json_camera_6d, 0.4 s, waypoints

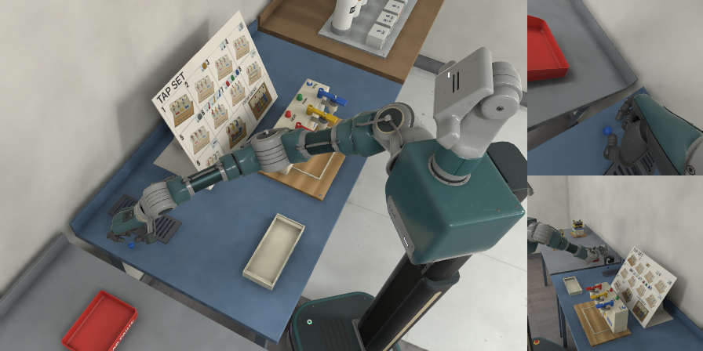R -384 190 1334, -7 60 80, -100 0 -9, 15, tips 17 26 107, 17 68 108, 6 43 74, -10 40 66, -22 39 59. Base. Camera 2042, 7 -59 -80
{"arm": {"position": [-0.384, 0.190, 1.334], "rotation": [0.055, 0.803, -0.593, -0.996, 0.004, -0.088], "gripper": 0.015, "thumb": [0.017, 0.026, 0.107], "index": [0.017, 0.068, 0.108], "middle": [0.006, 0.043, 0.074], "ring": [-0.010, 0.040, 0.066], "little": [-0.022, 0.039, 0.059]}, "base": [0.000, 0.000, 0.000]}

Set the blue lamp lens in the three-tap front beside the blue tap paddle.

{"arm": {"position": [-0.390, 0.208, 1.363], "rotation": [0.056, 0.803, -0.593, -0.996, 0.004, -0.088], "gripper": 0.014, "thumb": [0.017, 0.027, 0.107], "index": [0.018, 0.067, 0.108], "middle": [0.006, 0.043, 0.074], "ring": [-0.010, 0.040, 0.066], "little": [-0.021, 0.038, 0.059]}, "base": [0.000, 0.000, 0.000]}
